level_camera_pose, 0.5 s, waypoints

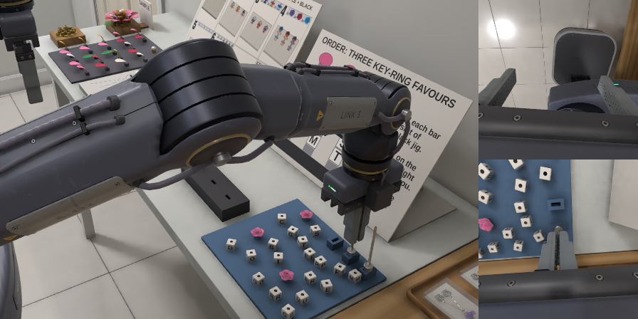R 177 552 620, 0 100 0, 85 0 52, 3. L -340 385 802, 0 100 0, 42 0 -91, 110. Base. Camera 615, 0 56 83, 100 0 0
R544638405500600500585500552003 L415596450500600500542500409110 B500500500

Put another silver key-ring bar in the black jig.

R539631409500600500592500538000
